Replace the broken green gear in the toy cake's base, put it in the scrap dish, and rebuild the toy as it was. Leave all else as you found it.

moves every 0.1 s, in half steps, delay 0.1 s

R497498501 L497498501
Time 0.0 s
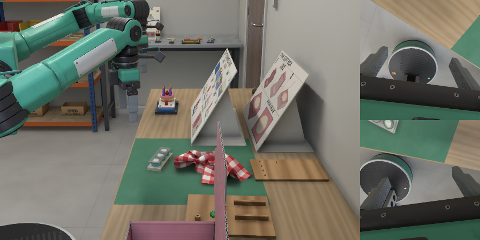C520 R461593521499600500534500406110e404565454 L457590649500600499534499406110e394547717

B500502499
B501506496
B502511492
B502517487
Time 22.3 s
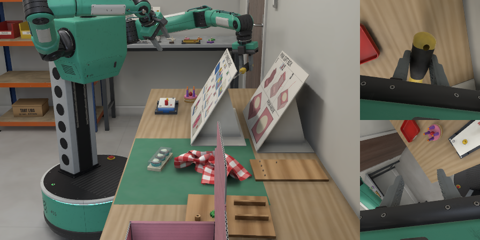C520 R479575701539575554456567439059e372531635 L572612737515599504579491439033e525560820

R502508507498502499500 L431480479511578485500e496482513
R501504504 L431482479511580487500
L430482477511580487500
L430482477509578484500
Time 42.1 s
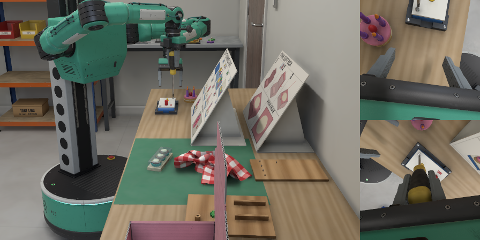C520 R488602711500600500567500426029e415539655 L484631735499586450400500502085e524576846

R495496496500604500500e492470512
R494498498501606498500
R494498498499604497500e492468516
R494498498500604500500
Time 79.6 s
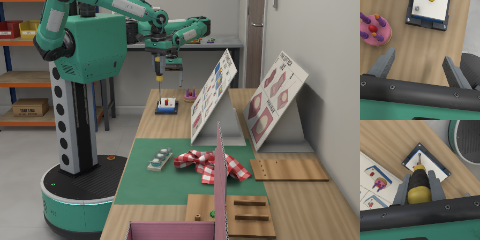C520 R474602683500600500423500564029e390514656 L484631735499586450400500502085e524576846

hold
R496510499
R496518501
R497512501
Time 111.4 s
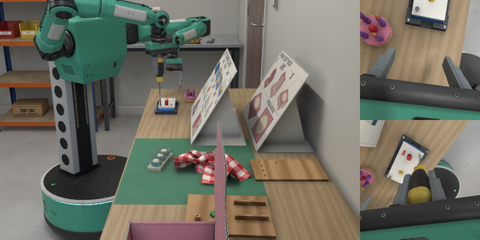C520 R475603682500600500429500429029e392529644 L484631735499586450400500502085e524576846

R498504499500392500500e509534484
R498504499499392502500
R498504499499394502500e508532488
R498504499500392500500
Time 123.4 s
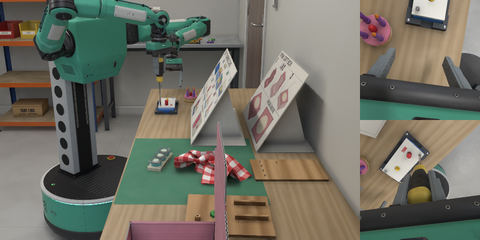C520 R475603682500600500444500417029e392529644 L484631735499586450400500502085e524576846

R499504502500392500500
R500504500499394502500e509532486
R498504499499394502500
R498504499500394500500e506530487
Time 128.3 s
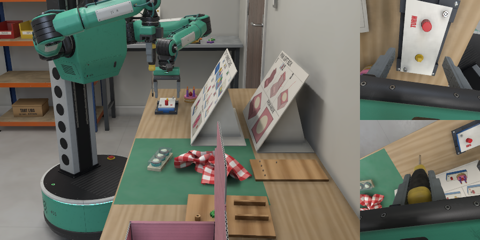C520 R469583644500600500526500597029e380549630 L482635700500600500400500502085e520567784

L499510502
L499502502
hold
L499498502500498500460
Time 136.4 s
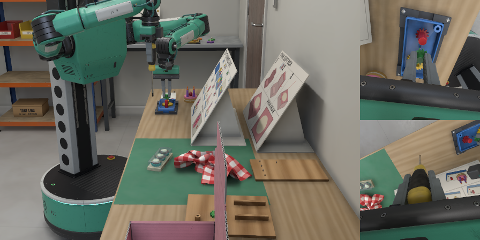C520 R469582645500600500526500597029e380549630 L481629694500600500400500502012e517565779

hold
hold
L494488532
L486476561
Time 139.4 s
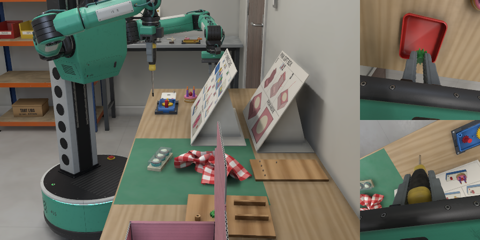C520 R469582645500600500526500597029e380549630 L535626753500600500400500502012e523568846

hold
L497522497
L496546494
L497558495
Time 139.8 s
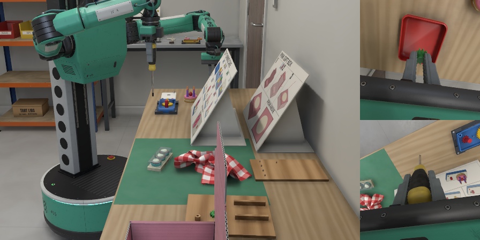C520 R469582645500600500526500597029e380549630 L535630753500600500400500502012e523568845

L499556497
L496546501
L497530501
L497512501
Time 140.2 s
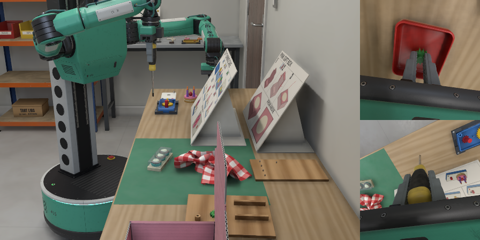C520 R469582645500600500526500597029e380549630 L535641752500600500400500502012e524573844

L497502501500500500516
L498498499
hold
hold
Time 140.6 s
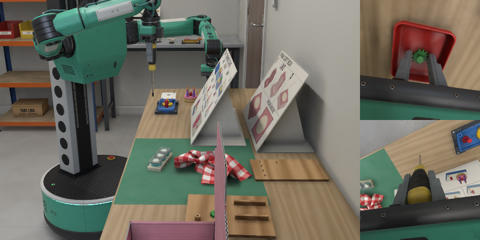C520 R469582645500600500526500597029e380549630 L535642752500600500400500502028e524574844

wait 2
L499468502
L499438502e498470499
L496412499
L491404495501500498504
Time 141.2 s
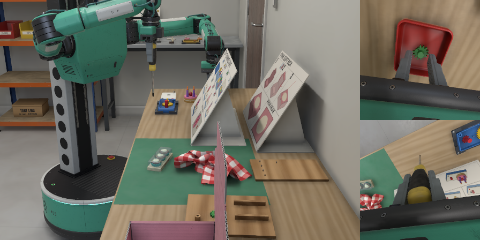C520 R469582645500600500526500597029e380549630 L535636752500600500400500502028e524571844

L474410483500504500500
L451424471500508500504
L430454458500510500500
L416480449500512500505e508482444
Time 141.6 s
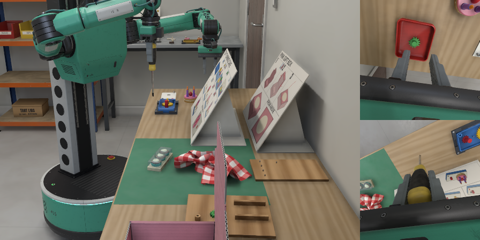C520 R469582645500600500526500597029e380549630 L529617749500600500400500505035e524564842

L411494445502514501500e508482431
L409496445500514500504e506484430
L411498445500512500500e505490428
L414500448500512500500e502490425
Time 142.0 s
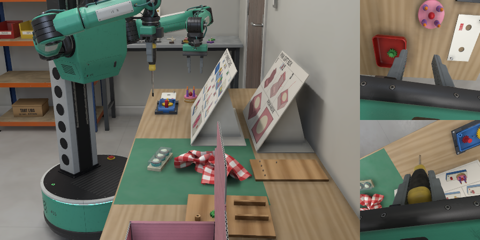C520 R469582645500600500526500597029e380549630 L511615737500600500401500515044e525560829

L430500458499510502500
L449498470499508502500
L473498487
L491498497500502500503
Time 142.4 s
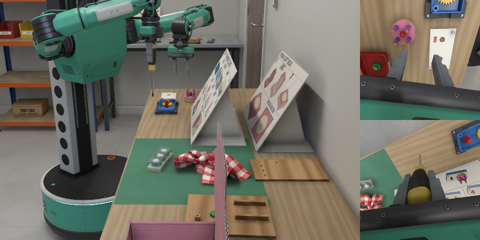C520 R469582645500600500526500597029e380549630 L496615728500600501402500522044e525559816

hold
hold
hold
hold
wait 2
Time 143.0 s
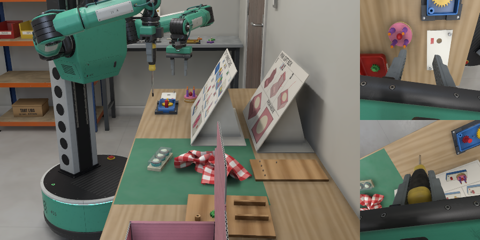C520 R469582645500600500526500597029e380549630 L495615727500600501403500523047e525558815

L499500504
hold
hold
L499498502
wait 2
B501498500
B504494501
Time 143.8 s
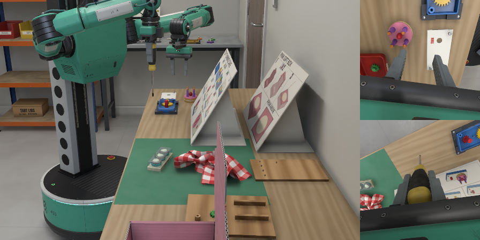C520 R469582645500600500526500597029e380549630 L495615727500600501403500523047e525559815

B507489502
B509485502
B511481503
B514476503
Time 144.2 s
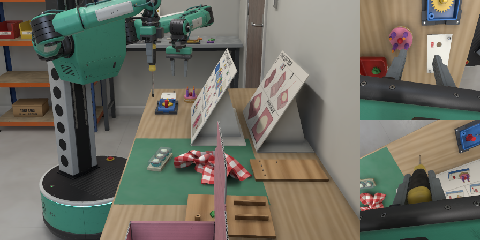C520 R469582640500600500525500597029e380549625 L495615723500600500402500522047e524559811

B517472504
B519468505
B521465505
B523461506
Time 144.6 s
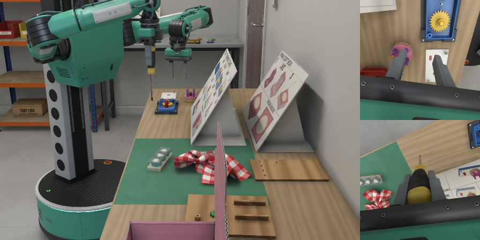C520 R469582628500600500524500597029e380549612 L494615711500600501402500521047e522559799

L498498499 B525457506
B528453507
B530451507
B531449508
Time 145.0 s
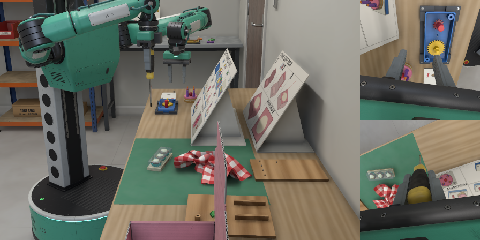C520 R469582606500600500522500598029e381549584 L493615689500600500402500519047e519559775

B532446508
B534443509
B535441509
B536439509
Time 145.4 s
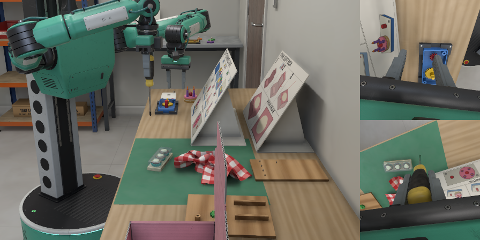C520 R470582584500600500520500598029e383549564 L492615669500600500401500517047e516559757

B537438509
B538437509
B539436509
B539436510
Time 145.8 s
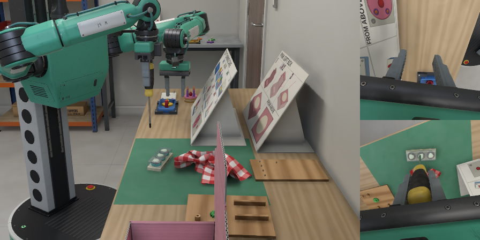C520 R472582556500600500517500599029e385549533 L491615640500600501401500514047e513559730

B539435510
B539435510
B539435509
B538437509
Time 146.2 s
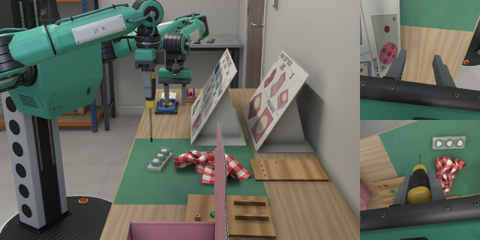C520 R475582526500600500514500599029e389549501 L492615612500600501401500511047e511559702

B537438509
B537439509
B536440509
B534442509
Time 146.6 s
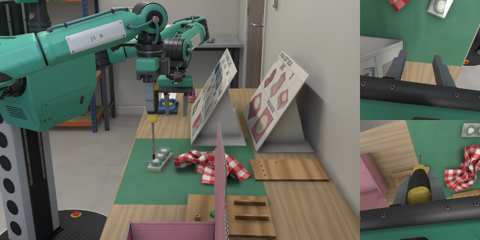C520 R479582494500600500511500599029e394549463 L493615580500600501400500508047e510559668

B533444508
B532447508
B531450508
B528453507
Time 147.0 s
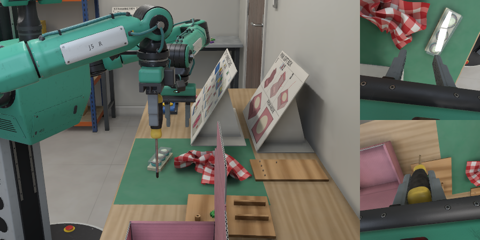C520 R482582472500600500509500600029e397549443 L494615558500600501400500506047e509559650

B526455506
B525458506
B523462506
B520467505
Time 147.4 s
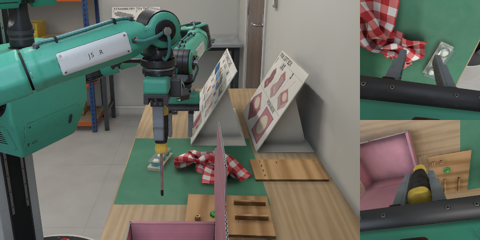C520 R486582452500600500507500600029e402549421 L496615538500600501400500504047e509559630

B518470505
B516474504
B512479503
B510482502
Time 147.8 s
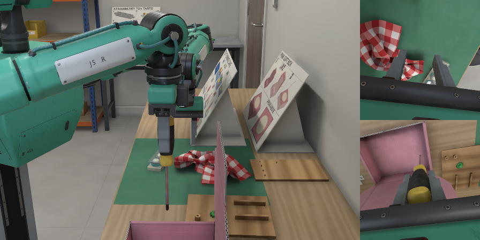C520 R489583438500600500505500600029e405549406 L498615524500600501400500502047e509559616

B508487502
B505491502
hold
hold
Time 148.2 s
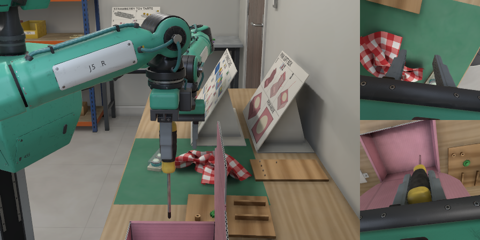C520 R490583432500600500505500600029e406549399 L499615518500600501400500502047e510559610

hold
hold
hold
hold
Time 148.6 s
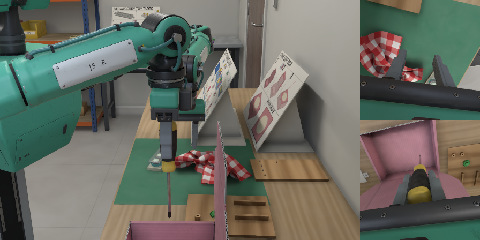C520 R490582432500600500505500600029e406549399 L499615519500600501400500502047e509559610

hold
L508506482
L520514458
L530520436
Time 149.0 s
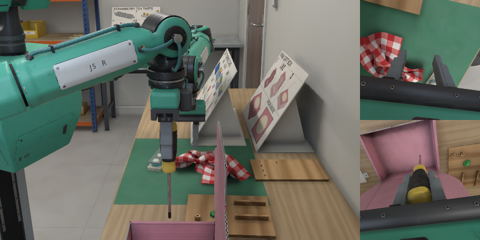C520 R490582432500600500505500600029e406549399 L499616517500600500400500502047e510559609

L535524425
L537526420
L538526418e502514418
L537526420e498514417
